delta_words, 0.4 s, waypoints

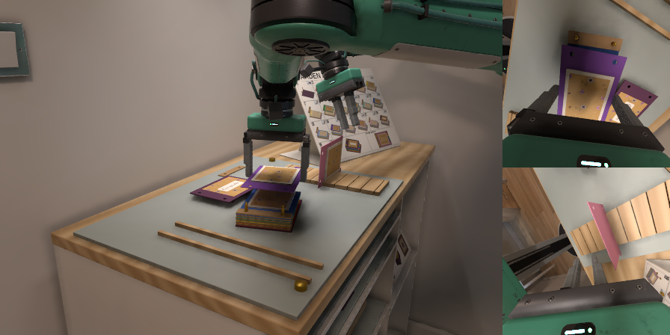R 244 178 970, 25 91 -32, -61 40 68, 22. L 51 248 781, 0 100 0, -96 0 27, 104. Base. Camera 335, 0 29 96, 100 0 0

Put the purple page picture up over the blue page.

R left 1 down 1 away 2 tipaway 1 ccw 1 tipleft 1 L left 4 down 2 ccw 1 close 6 B500500500
